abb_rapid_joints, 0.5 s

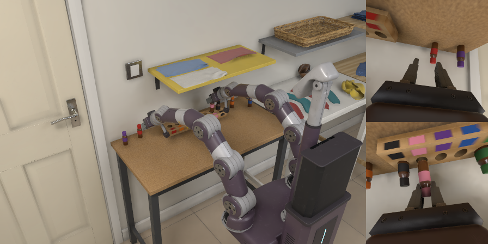R joints -5 22 19 66 -9 22 12, 694 -150 107, 78 0 -63, 0 100 0, 22. L joints 9 24 11 74 19 23 -23, 676 258 105, 76 -1 -65, 0 100 -1, 42. Torso joints 411. Base. Camera -606 872 1027, 71 -45 -54, -55 -84 -2
T_ROB_R: MoveAbsJ [-4.7,22.5,18.8,66.1,-9.5,21.8,11.6], vmax, fine, tool0;
T_ROB_R: g_MoveTo 22.3;
T_ROB_L: MoveAbsJ [9.0,24.0,10.9,74.3,18.8,23.0,-23.1], vmax, fine, tool0;
T_ROB_L: g_MoveTo 42.4;
Set_torso [410.9];
Set_base [0.0,0.0,0.0];

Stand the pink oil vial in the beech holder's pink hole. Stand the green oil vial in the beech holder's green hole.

T_ROB_R: MoveAbsJ [-4.6,23.6,18.8,65.4,-9.5,21.3,11.6], vmax, fine, tool0;
T_ROB_R: g_MoveTo 18.8;
T_ROB_L: MoveAbsJ [11.6,25.5,10.9,72.0,22.4,24.4,-28.0], vmax, fine, tool0;
Set_base [0.0,-0.1,0.0];
